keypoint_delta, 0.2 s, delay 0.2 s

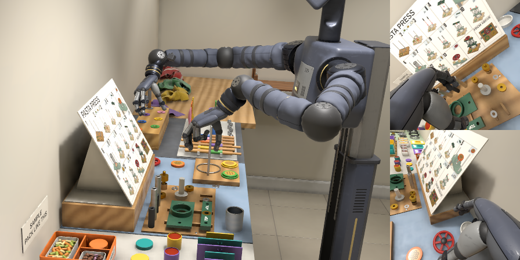R -128 517 1799, 32 89 -32, -71 0 -71, 93, tips 15 -7 124, 24 101 126, 6 101 125, -10 40 66, -22 39 60. L 56 518 1429, 0 100 0, 100 0 -6, 62, tips 15 -8 124, 24 -85 126, 6 -85 125, -10 -40 66, -22 -39 60. Base. Camera 1521, 2 31 95, 100 -6 0

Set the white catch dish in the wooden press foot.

R466540466455522531450521550t500500500i500500500m500500500r500500500l500500500 L499500501497500500506500499t500500500i500500500m500500500r500500499l500500500 B500500500
